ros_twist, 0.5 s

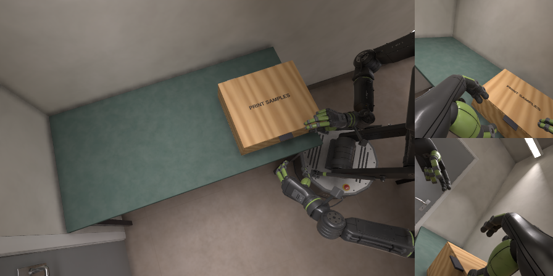R 407 209 189, 80 37 -47, 43 19 88, 70, tips 15 4 124, 24 89 126, 6 89 126, -10 40 66, -21 39 60. L 451 420 288, 4 -81 -58, -100 -5 1, 46, tips 15 -17 125, 24 -77 125, 6 -77 125, -10 -40 66, -21 -39 59. Base. Camera 648 696 1194, 13 -30 -95, -95 -32 -3

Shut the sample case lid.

right_twist: {linear: {x: -0.026, y: -0.053, z: 0.096}, angular: {x: 0.00, y: 0.00, z: 0.12}}
right_gripper: {position: 0.070}
right_thumb: {thumb_x: 0.000, thumb_y: 0.000, thumb_z: 0.000}
right_index: {index_x: 0.000, index_y: 0.000, index_z: 0.000}
right_middle: {middle_x: 0.000, middle_y: 0.000, middle_z: 0.000}
right_ring: {ring_x: 0.000, ring_y: 0.000, ring_z: 0.000}
right_little: {little_x: 0.000, little_y: 0.000, little_z: 0.000}
left_twist: {linear: {x: 0.000, y: 0.000, z: 0.000}, angular: {x: 0.00, y: 0.00, z: 0.00}}
left_gripper: {position: 0.045}
left_thumb: {thumb_x: 0.000, thumb_y: 0.000, thumb_z: 0.000}
left_index: {index_x: 0.000, index_y: 0.000, index_z: 0.000}
left_middle: {middle_x: 0.000, middle_y: 0.000, middle_z: 0.000}
left_ring: {ring_x: 0.000, ring_y: 0.000, ring_z: 0.000}
left_little: {little_x: 0.000, little_y: 0.000, little_z: 0.000}
cmd_vel: {linear: {x: 0.000, y: 0.000}, angular: {z: 0.000}}
